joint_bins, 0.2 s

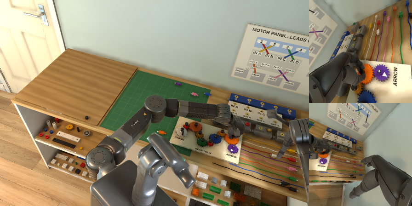R joints 122 41 -72 88 -101 98 -136, 564 -217 324, 0 0 -100, 100 0 0, 96, tips 15 -12 123, 21 106 124, 4 106 125, -13 107 122, -28 104 102. L joints 102 12 -97 61 78 -52 30, 691 5 46, 0 0 -100, -91 42 0, 12, tips 15 -33 124, 23 -60 125, 7 -60 125, -9 -40 64, -21 -39 58. Torso joints 178. Base. Camera -156 -222 1058, 51 47 -72, 71 -71 4

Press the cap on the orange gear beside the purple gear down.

128 128 128 128 128 128 128 255 128 128 128 128 128 128 128 128 128 128 128 128 128 128 128 129 128 128 129 128 127 128 0 128 127 129 128 129 127 128 129 128 127 128 126 129 128 127 128 128 128 128
